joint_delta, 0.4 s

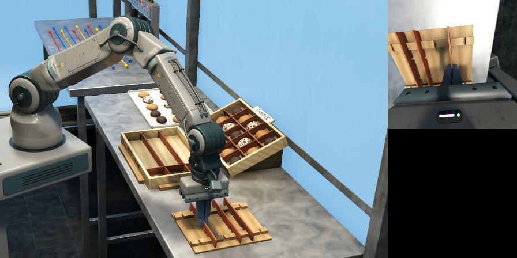R joints 62 52 -26 78 25 55 17, 191 -601 887, 0 -1 -100, -94 35 0, 2. Torso joints 523. Base. Camera -678 -1529 1706, 61 68 -41, 76 -65 4

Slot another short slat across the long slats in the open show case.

R493465489496486538509498 B500500500
